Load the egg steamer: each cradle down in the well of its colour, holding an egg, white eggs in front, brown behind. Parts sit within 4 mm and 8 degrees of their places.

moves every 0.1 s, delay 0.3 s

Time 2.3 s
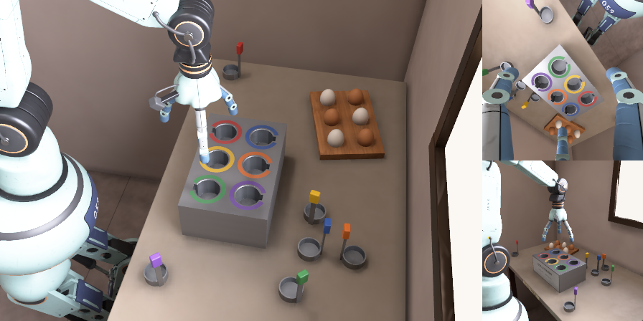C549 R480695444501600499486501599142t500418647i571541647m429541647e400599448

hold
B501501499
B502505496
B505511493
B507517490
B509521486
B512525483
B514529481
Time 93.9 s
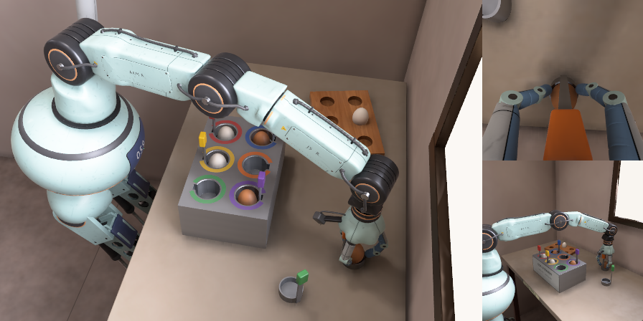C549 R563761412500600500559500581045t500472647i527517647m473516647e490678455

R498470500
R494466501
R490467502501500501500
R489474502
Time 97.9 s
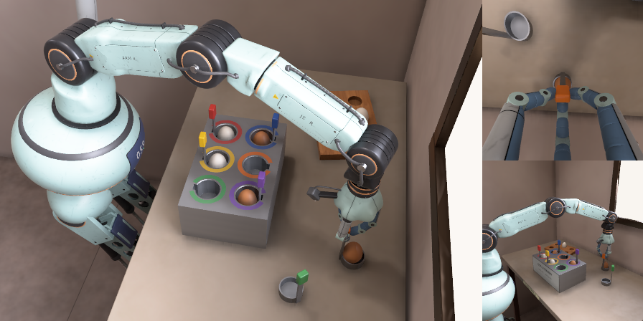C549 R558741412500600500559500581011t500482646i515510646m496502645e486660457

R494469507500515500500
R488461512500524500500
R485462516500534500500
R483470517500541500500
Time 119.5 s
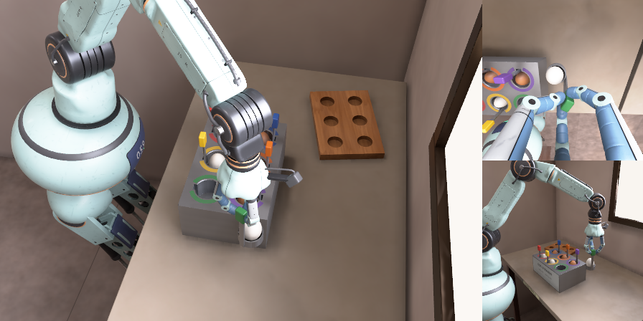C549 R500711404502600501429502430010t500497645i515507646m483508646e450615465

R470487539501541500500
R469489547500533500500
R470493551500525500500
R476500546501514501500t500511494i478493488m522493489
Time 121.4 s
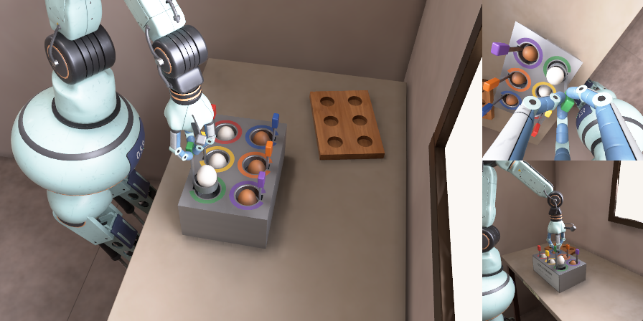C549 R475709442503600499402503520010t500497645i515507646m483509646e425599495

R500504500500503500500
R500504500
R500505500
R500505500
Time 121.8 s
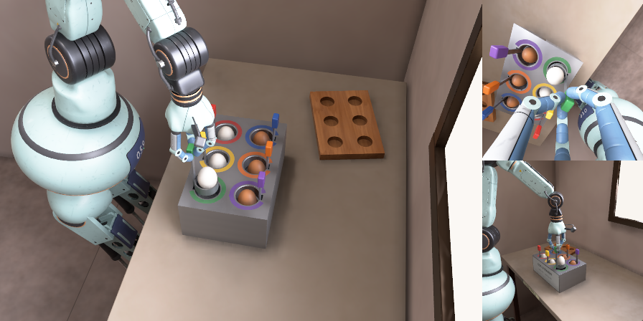C549 R476710441503600499403503524010t500497645i515507646m483509646e426599495

R500505500
R500505500
R500505500
R500505500
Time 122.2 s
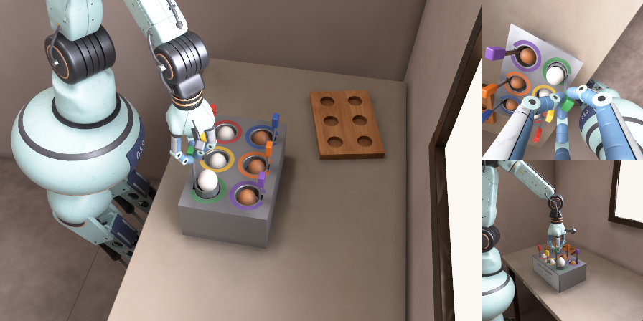C549 R476712441503600499403503525010t500497645i515507646m483509646e427600494

R500505500
R500505500
R499505500
R500505500
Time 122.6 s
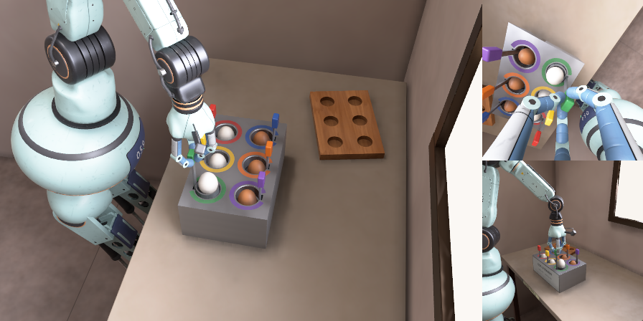C549 R476715441503600499403503525010t500497645i515507646m483509646e428600492

R500505500t500508495i477494487m523492488
R500505500
R500505500
R500505500
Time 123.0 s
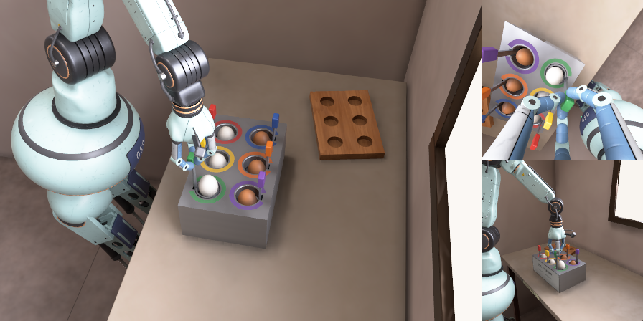C549 R476717441503600499403503524010t500497645i515507646m483509646e429600491

R499505500
R499505500
R500505500
R500505500
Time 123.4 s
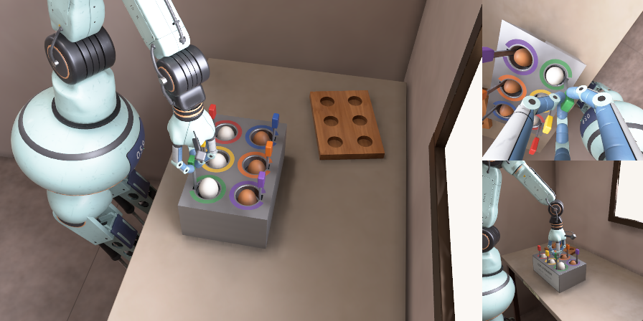C549 R476720441503600499403503524010t500497645i515507646m483509646e430601490

R500505500
R500505500
R500505500
hold
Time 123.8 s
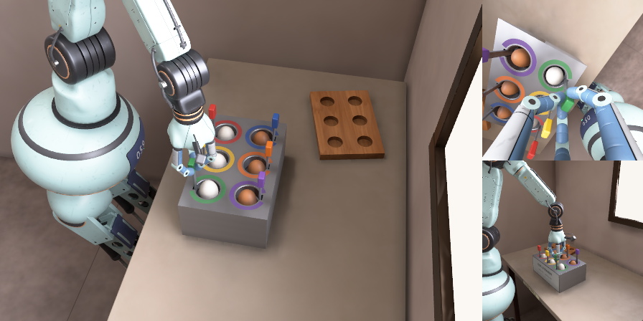C549 R476722441503600499403503524010t500497645i515507646m483509646e431601489

hold
Rt500507496i476494487m523493488
hold
R500500499t500505497i483493490m517494491
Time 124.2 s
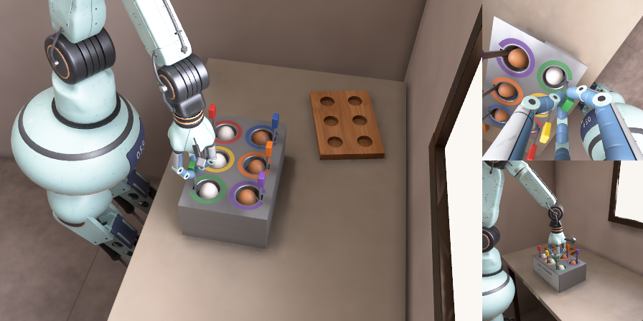C549 R476724441503600499403503524010t500497645i515507646m483509646e433601488

R500501500t500502499i493498498m506498498
R500501500t500499500i501501500m499500500
Rt500497500i502502500m497502500
R500499500t500495500i504503500m496503500
R500493500t500478500i515510500m486509500
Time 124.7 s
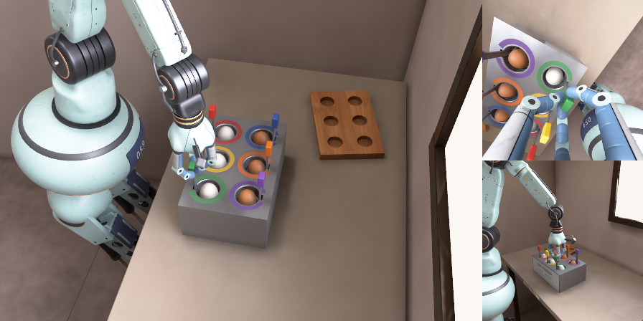C549 R476724441503600499403503524011t500496645i515507646m483509646e433601488

R500486500t500470501i524516500m476515500
R500474500t500460501i530518500m471518500
R500464500t500471501i519512500m481511500
R500458500i508505500m493504500
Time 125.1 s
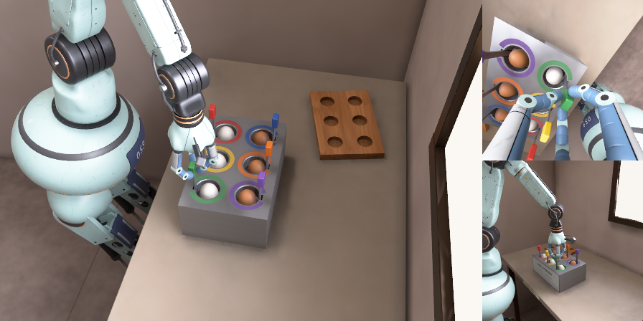C549 R476723441503600499403503524024t500488645i520510646m477512646e432601489

R500457500i501501500m501499500
R501460499t500498500m502499500
R501465499
R500475500
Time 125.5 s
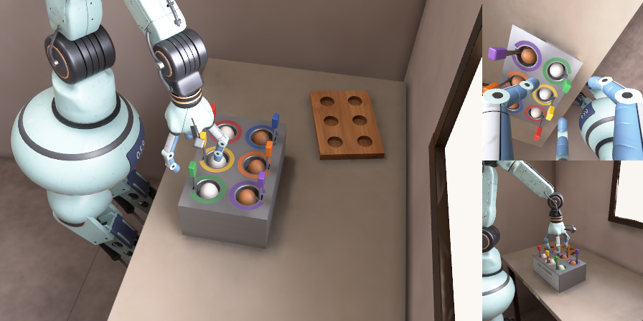C549 R476708441503600499403503524090t500449647i546526647m452528647e425599495

R500485500
R500493500
hold
hold
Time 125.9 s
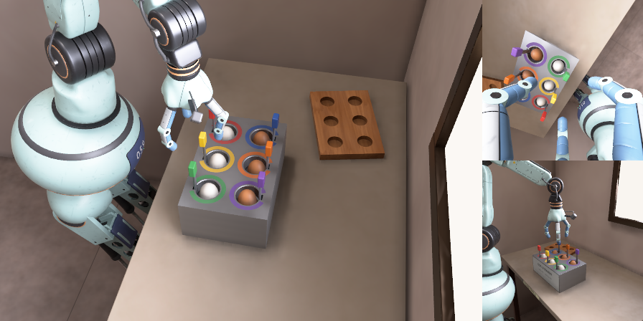C549 R475693441503600499403503525090t500447647i546526647m454527647e419598501

R505494502500499500500t500506500i495497500m505497500
R512488504500496500500t500512500i490494500m510494500
R521491508500492500500t500512500i490494500m510494500
R529498512500488500500t500512500i490494500m510494500
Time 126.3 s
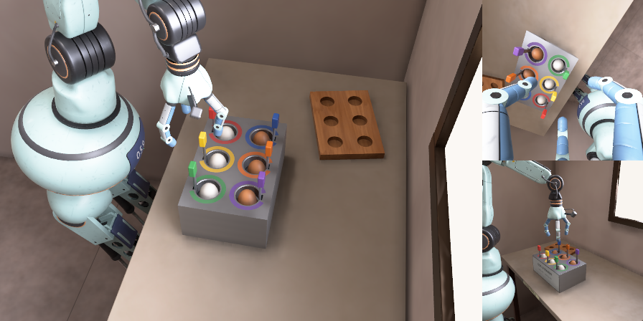C549 R475692441503600499403503525090t500447647i546526647m454527647e419598501

R532505513500483501500t500512500i489494500m511494500
R533510514500477501500t500501500i496498500m504498500
R531514513501471500500t500506498i493496498m507496498
R529516512501467500500t500503500i496498500m504497500
